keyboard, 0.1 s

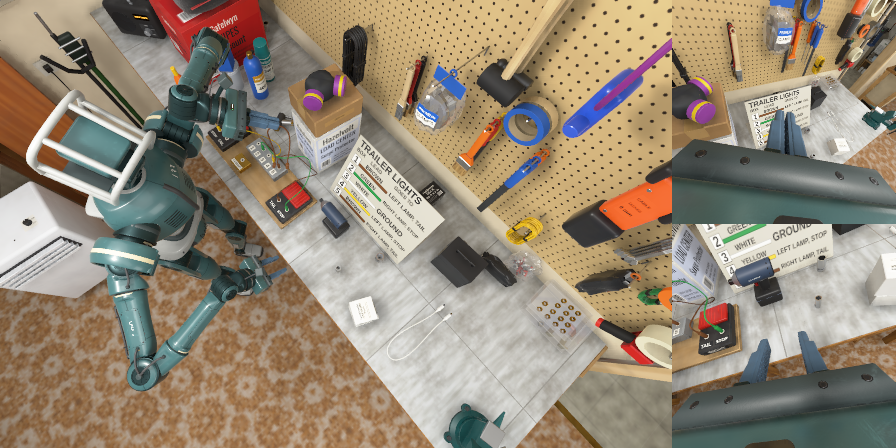R -190 1093 224, 62 63 46, 56 5 -83, 40. L -156 704 509, 89 45 6, 7 0 -100, 2. Base. Camera 1274, 0 95 32, 100 0 0

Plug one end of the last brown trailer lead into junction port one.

R> d1 f7 w3 q1 L> d7 f14 s16 e1 j1 x2
